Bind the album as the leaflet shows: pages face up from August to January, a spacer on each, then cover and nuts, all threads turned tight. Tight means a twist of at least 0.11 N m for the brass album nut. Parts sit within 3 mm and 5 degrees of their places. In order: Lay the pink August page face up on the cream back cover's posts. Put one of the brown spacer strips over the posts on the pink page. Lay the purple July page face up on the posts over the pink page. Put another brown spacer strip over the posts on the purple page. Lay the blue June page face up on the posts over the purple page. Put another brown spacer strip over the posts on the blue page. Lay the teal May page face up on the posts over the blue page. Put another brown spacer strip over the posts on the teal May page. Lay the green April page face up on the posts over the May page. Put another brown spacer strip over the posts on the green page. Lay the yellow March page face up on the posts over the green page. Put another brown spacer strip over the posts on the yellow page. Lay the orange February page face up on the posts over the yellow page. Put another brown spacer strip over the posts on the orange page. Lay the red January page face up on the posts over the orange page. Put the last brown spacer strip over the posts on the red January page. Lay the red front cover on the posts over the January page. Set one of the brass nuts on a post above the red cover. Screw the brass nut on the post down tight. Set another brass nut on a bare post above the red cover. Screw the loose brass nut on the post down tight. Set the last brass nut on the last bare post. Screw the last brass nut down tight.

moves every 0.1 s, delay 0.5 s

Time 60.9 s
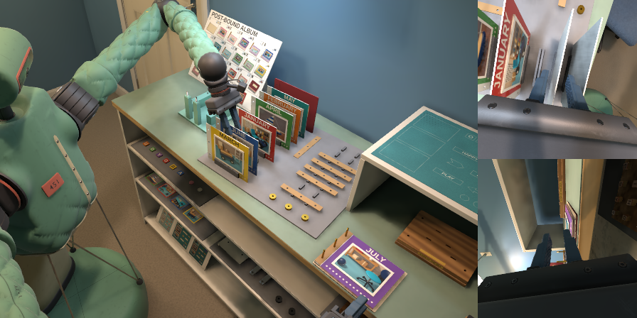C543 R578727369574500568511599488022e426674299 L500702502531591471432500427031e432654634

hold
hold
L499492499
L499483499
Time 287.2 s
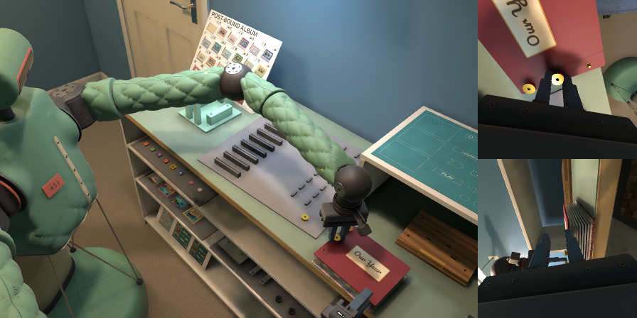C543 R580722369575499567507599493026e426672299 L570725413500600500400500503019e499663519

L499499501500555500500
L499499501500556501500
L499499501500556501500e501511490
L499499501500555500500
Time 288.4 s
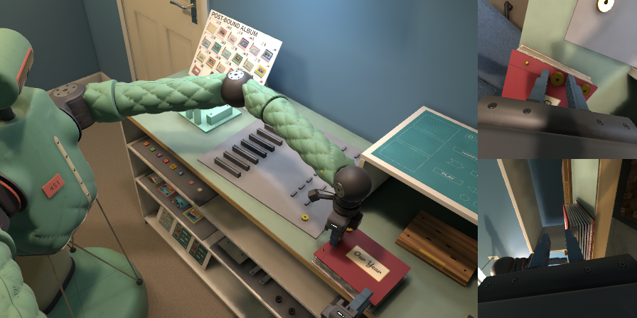C543 R580722369575499567507599493026e426672299 L570725413500600500562500579030e500669520

L498498501500445500500
L499498501500445500500
L499499501500445500500
L499498502500444499500
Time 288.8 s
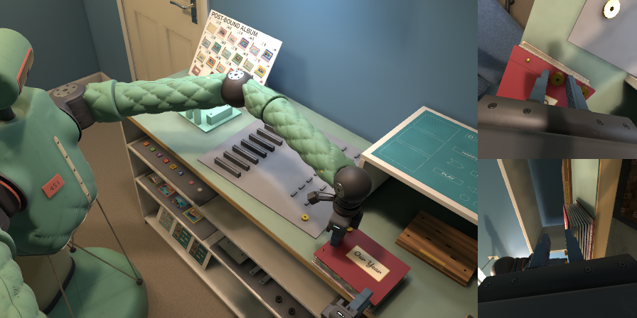C543 R580722369575499567507599493026e426672299 L570725413500600501544499590030e500669520

L499498502500445499500
L499498501500445500500
L499498501500444500500e499499489
L499498501500445500500
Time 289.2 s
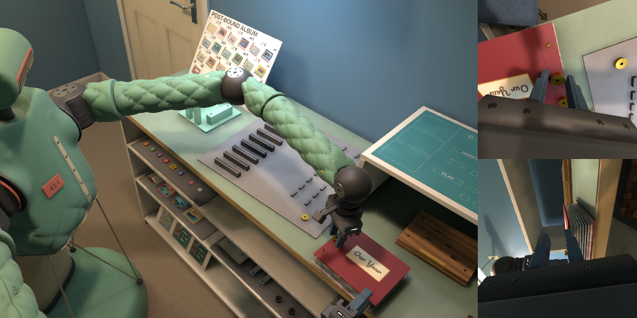C543 R580722369575499567507599493026e426671299 L570725413499600501466499594030e500667519

L499498501500445499500
L499498501500445499500
L499498501500444500500
L499499501500445500500e500499487
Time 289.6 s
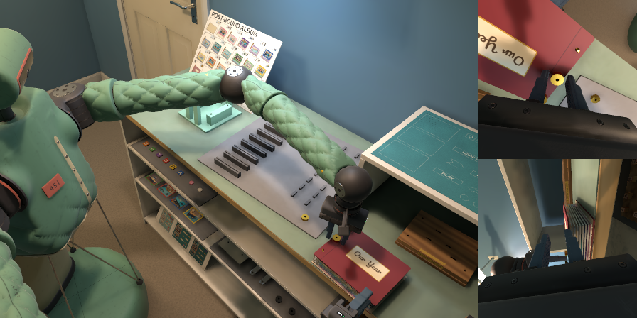C543 R580722369575499567507599493026e426672299 L570725413499600501409499541030e499665519

L499499501500446500500
L499498501500445499500
L499498501500444500500
L499498501500445500500
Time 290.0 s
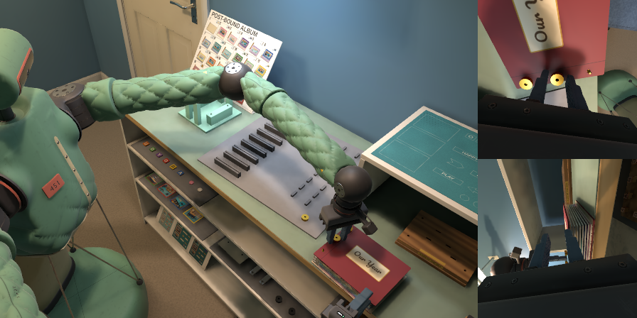C543 R580722369575499567507599493026e426672299 L570725413500600500407500463030e499662519

L499498501500444500500
L499498501500444500500e499497487
L499498501500445500500
L499497501500444500500
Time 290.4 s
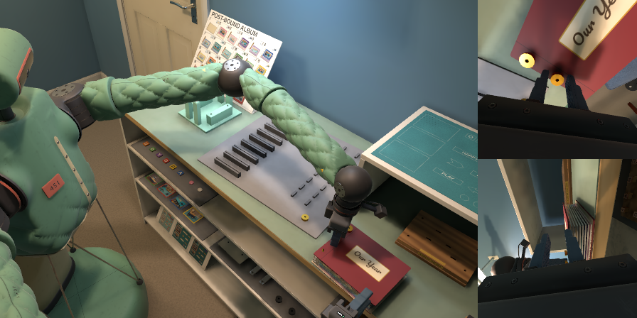C543 R580722369574499567507599493026e426672299 L570725413500600500461500408030e498659518

L499499501500446500500
L499499502501445500500
L499498501501445500500
L499498501500445500500
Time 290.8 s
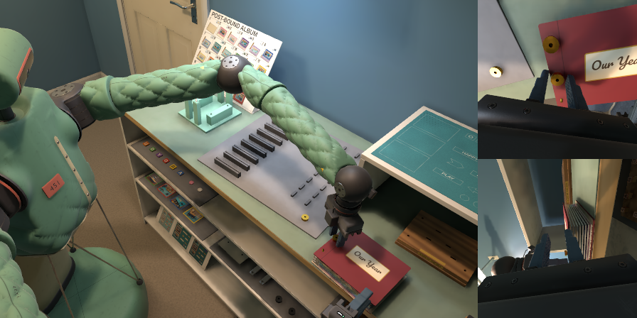C543 R580722369574499567507599493026e426672299 L570725413499600500540500408030e497655517

L499498501500449500500e498497485
L499498502500467500500
hold
hold
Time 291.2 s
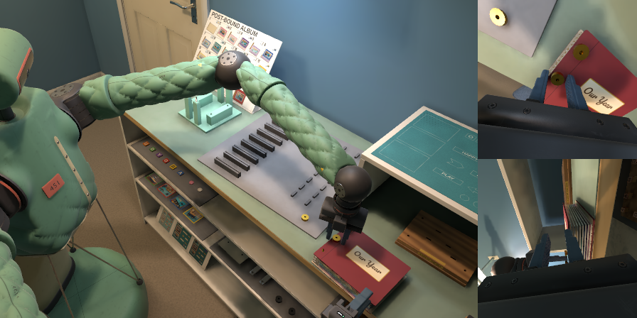C543 R580722369574499567507599493026e426672299 L570725413500600500594500465030e496651516

L499499501500500500470
hold
L499498501
hold
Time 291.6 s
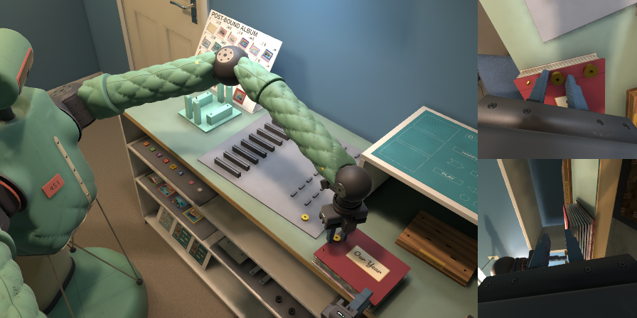C543 R580722369574499567507599493026e426672299 L570725413500600500597500523030e494646514

hold
hold
L499498502500522500500
L499498501500545500500
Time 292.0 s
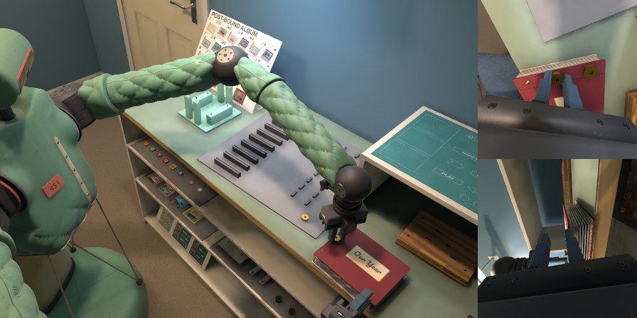C543 R580722369574499567507599493026e426672299 L570725413500600500597500523020e494646514

L499498501499556500500
L499498501499555500500
L499498501499555500500
L499498501500554500500
L499498501500556500500
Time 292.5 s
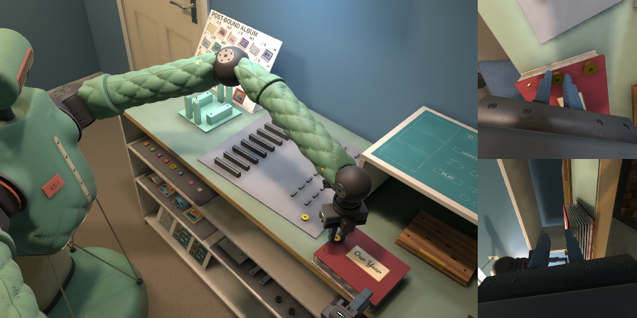C543 R580722369575499567507599493026e426672299 L570725413500600500600500502019e495647514

L499498501499556500500e504516493
L499498501499556500500
L499498501500554500500
L499498501500556500500
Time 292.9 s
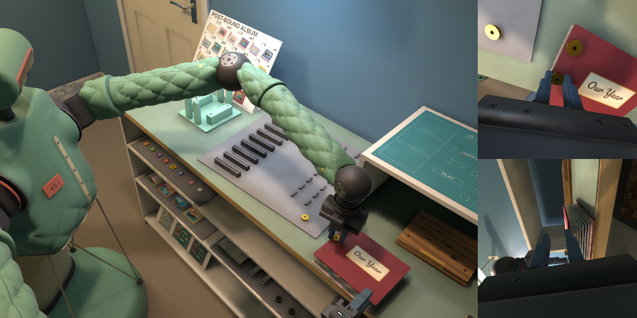C543 R580722369575499567507599493026e426671299 L570725413500600500572500430019e496652516

L499498501499555500500
L499498501499556501500
L499498501500555500500
L499498501499556500500e504515490
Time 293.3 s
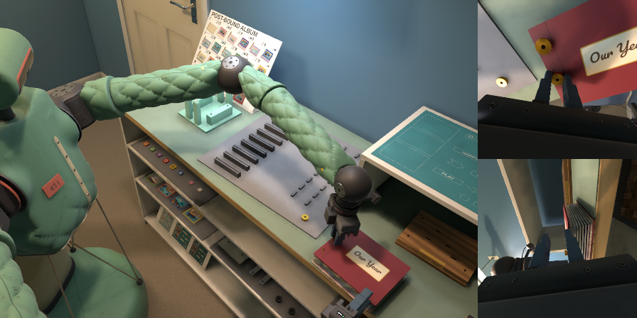C543 R580722369575499567507599493026e426671299 L570725413500600500500500400019e497656518

L499498501499556500500
L499498501500556500500
L499498501500556501500
L499498501499555501500
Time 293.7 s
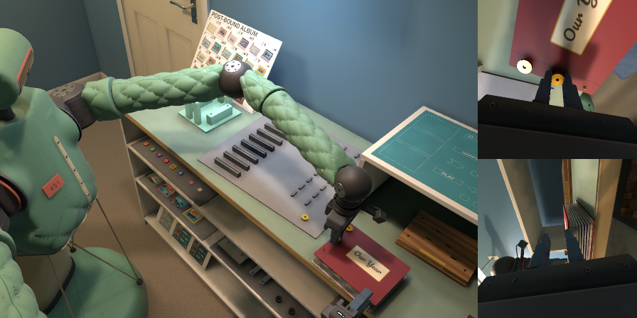C543 R580722369575499567507599493026e426671299 L570725413499600500428500430019e498660519

L499498501499555500500e502511491
L499498501500556500500
L499499501500555500500
L499499501500555500500
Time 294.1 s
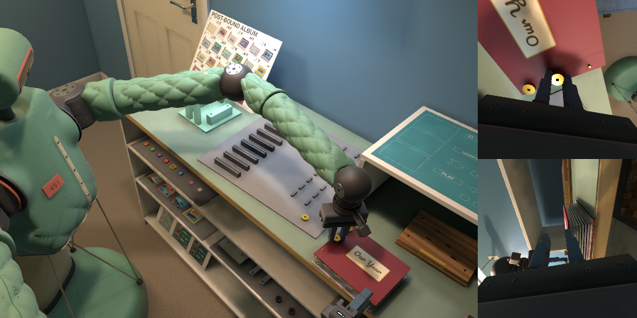C543 R580722369575499567507599493026e426671299 L570725413500600501400500504019e499663519

L499499501500556500500
L499499501500557501500
L499499501500556501500
L499499502500555500500e501510492
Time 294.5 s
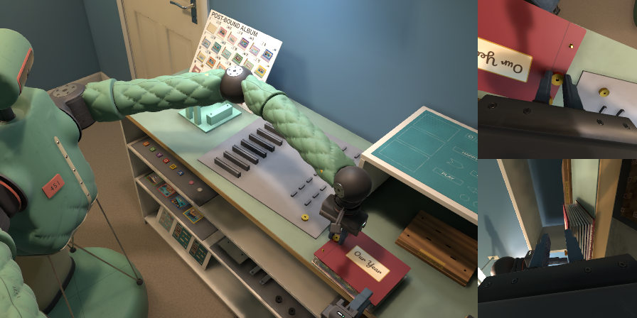C543 R580722369575499567507599493026e426672299 L570725413500600501433500574019e499665519

L499499502500551500511
L499499502500532500500
L499499501500513500500
hold
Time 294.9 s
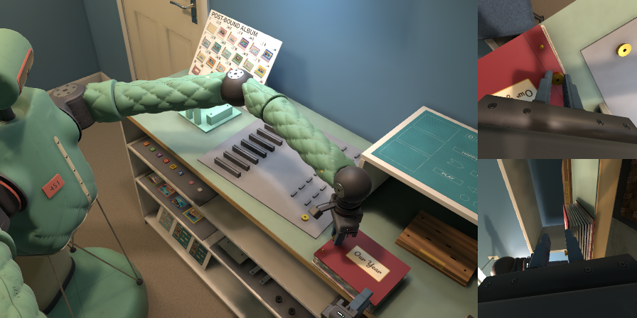C543 R580722369575499567507599493026e426672299 L570725413500600500507500600019e500668520

L499498501500497500500
L499498501500478500500
L499498501500457500500
L499498501500447500500e500501489
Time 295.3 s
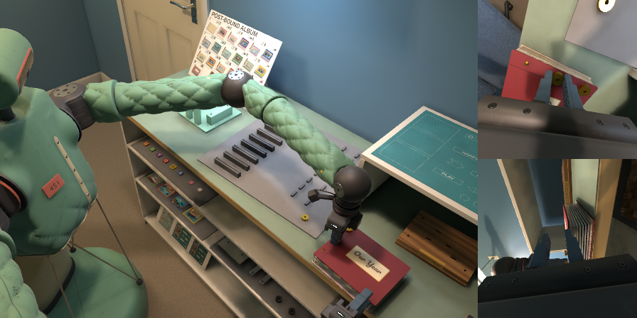C543 R580722369575499567507599493026e426672299 L570726413500600500561500579029e500670520

L499497501500445500500
L498497501500445500500
L498499501500445500500
L499499501500445500500e500501489
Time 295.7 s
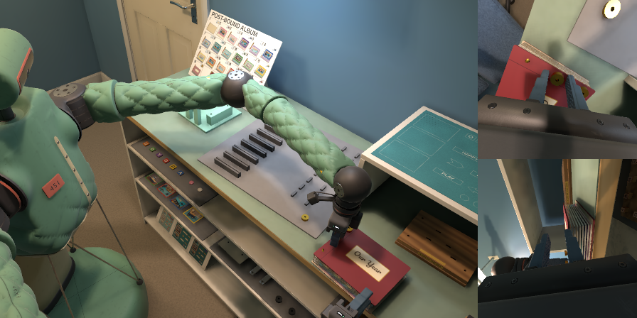C543 R580722369574499567507599493026e426672299 L570726413500600500544500590030e500670520

L500498501500445500500
L499497501500445499500
L499498502500444499500
L499498502500446500500e500500489
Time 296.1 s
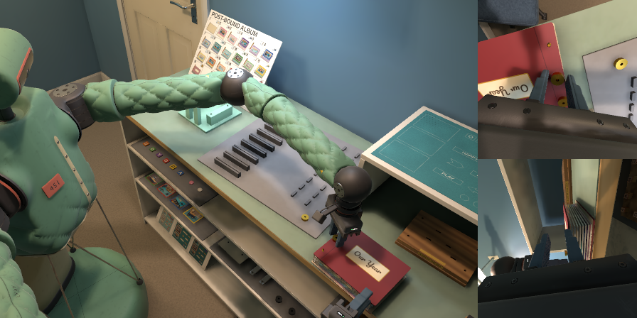C543 R580722369575499567507599493026e426671299 L570725413500600501466499594030e500668519

L499499501500445500500
L499498500500445500500
L499498501500444500500
L499498502500444500500
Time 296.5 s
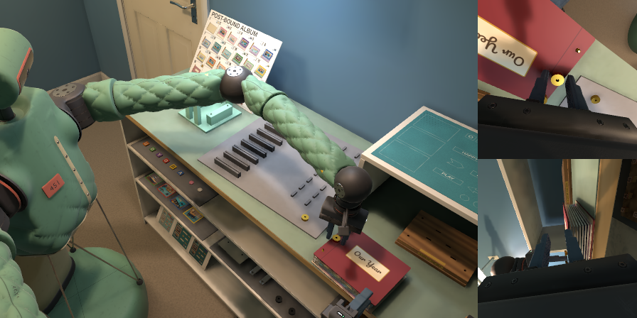C543 R580722369574499567507599493026e426671299 L570725413500600501409500541030e499665519

L499498502500445499500e500497488
L499498501500445499500
L499498500500444500500
L499498501500445500500
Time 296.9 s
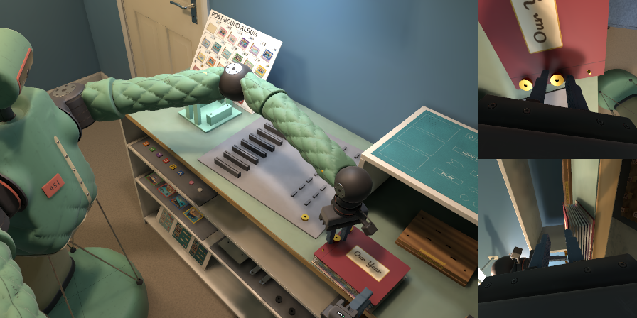C543 R580722369574499567507599493026e426672299 L570725413499600500407499464030e499662519

L499498501500445500500
L499498501500444500500
L499498501500445500500e500499486
L499498501500445500500
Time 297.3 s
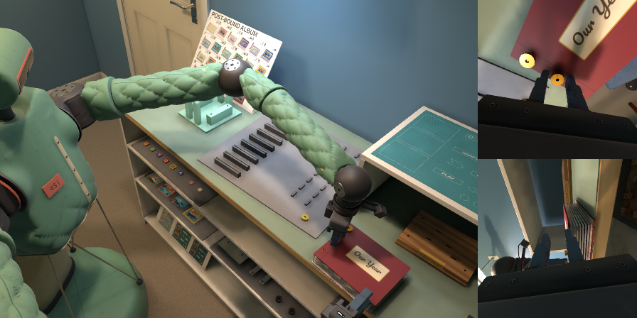C543 R580721369574499567507599493026e426671299 L570725413500600500462500408030e498659518

L499498501500445500500
L499499501500444500500
L499498502501444500500e498496484
L499497501500445500500
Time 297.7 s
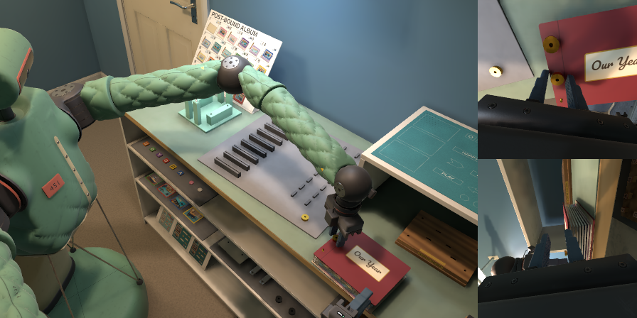C543 R580722369574499567507599493026e426672299 L570725413500600500540500408030e497656518

L499497501500449500500
L499498502500466500500
hold
L499499501500498500500
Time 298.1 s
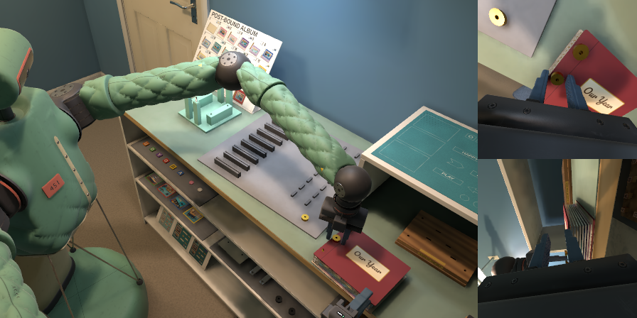C543 R580722369575499567507599493026e426672299 L570726413500600500594500465030e496652516

L499499501500500500470
hold
hold
L499498501
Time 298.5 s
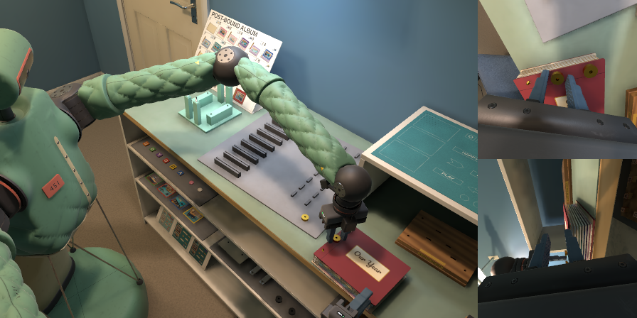C543 R580721369574499567507599493026e426672299 L570725413500600500597500523030e495647514

hold
hold
L499498501500504500500
L499498501500522500500
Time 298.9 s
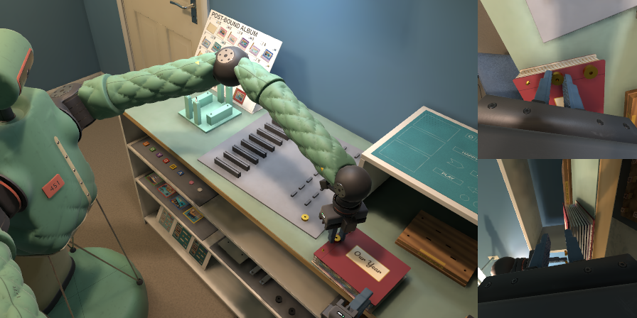C543 R580722369574499567507599493026e426672299 L570725413500600500597500523020e495647514

L499498501499542500500
L499498501499553500500
L499498501500555500500
L499498501500554500500e505518492
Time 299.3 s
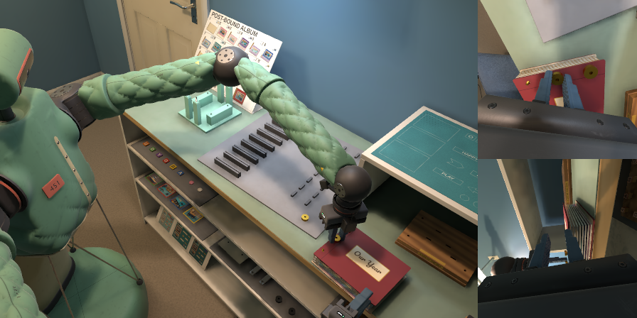C543 R580722369575499567507599493026e426672299 L570725413500600500597500523020e495647514

L499498501500556500500
L499498501499556500500
L499498501499554501500
L499498501500554500500
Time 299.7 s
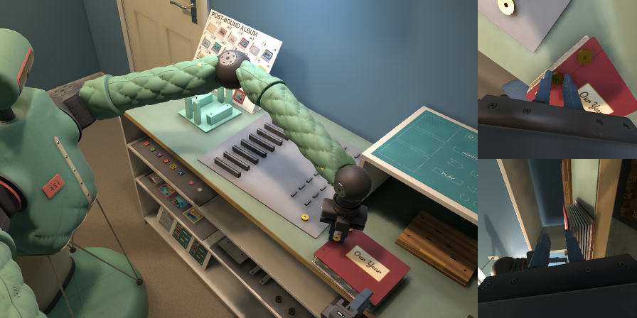C543 R580722369575499567507599493026e426672299 L570725413500600500593500464020e496650516

L499498501500556500500
L499498501500557500500e504516490
L499498501500555500500
L499498501500555500500
